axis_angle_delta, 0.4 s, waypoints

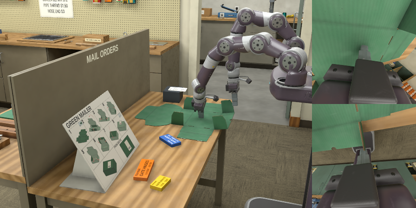R 335 -127 71, -13 9 -99, 1 -100 -9, 0. L 505 -13 16, 0 -41 -91, 0 -91 41, 0. Base. Camera 93 1822 752, 33 -88 -34, -94 -35 -1

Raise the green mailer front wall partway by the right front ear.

right position: 5.1 -0.1 2.2; rotation: -0.03 -0.99 -0.11 3.3
left position: -0.2 0.0 -0.7; rotation: 0.50 0.81 -0.29 0.5
base: 0.0 0.0 0.0
